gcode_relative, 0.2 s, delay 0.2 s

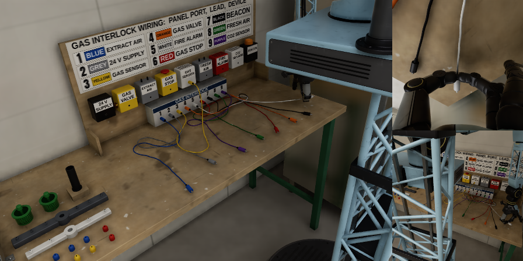R 432 -444 33, -2 -10 -99, 65 -76 7, 0, tips 0 -13 157, 30 108 169, 0 10 160, -30 108 169. Base. Camera -261 834 757, 65 -55 -53, -69 -72 -9

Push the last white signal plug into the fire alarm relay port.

G91 G1 X0.3 Y-0.2 Z1.2
M100 (index) 0.0 -4.0 2.3
M100 (middle) 0.0 -1.2 -1.0
M100 (ring) 0.0 -4.1 1.7
